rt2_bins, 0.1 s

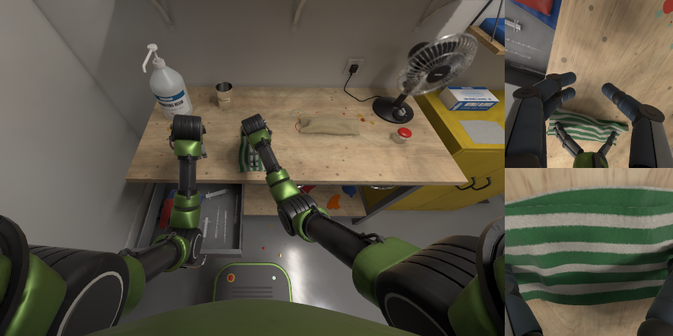R 671 0 898, -1 -1 -100, -100 -7 1, 126, tips 0 -104 126, 12 103 128, -12 103 128. L 580 212 1013, 9 2 -100, 95 29 9, 35, tips 0 26 145, 12 -25 147, -12 -25 147. Base. Head 0 58. Camera 103 1 1638, 53 0 -85, 0 -100 0

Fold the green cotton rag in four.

0 128 127 136 129 128 128 0 128 128 128 128 128 128 128 128 128 128 128 128 128 128 128 185 128 128 128 128 128 128 128 128 128 128 128 128 128 128
